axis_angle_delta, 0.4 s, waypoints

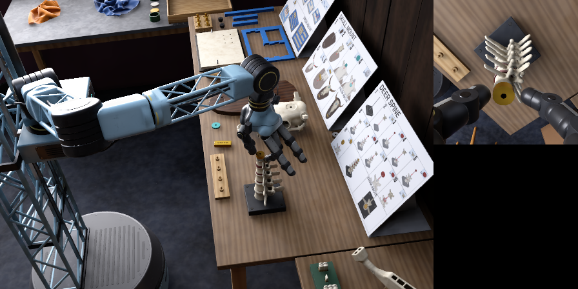R 719 -283 1070, 0 -1 -100, 71 -70 0, 34, tips 0 -30 176, 30 124 157, 0 28 178, -30 122 159. Base. Camera 535 -1292 2041, 4 74 -67, 99 -12 -8

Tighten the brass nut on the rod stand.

position: -0.1 0.0 0.0; rotation: 0.01 0.01 1.00 40.1; gripper: 3.4; thumb: 0.0 0.0 0.0; index: 0.0 0.0 0.0; middle: 0.0 0.0 0.0; ring: 0.0 0.3 -0.3
base: 0.0 0.0 0.0
